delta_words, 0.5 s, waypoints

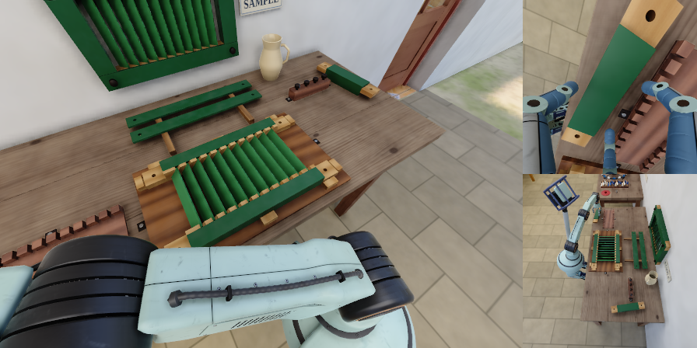R -493 459 -77, 0 100 0, -40 0 92, 101, tips 0 -59 147, 51 30 147, -50 29 147. Base. Head -37 56. Camera 517, 0 83 56, 100 0 0

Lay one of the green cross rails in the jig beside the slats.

R down 29 tipaway 0 open 1t500500500i500500500m500500500 B500500500 E501500
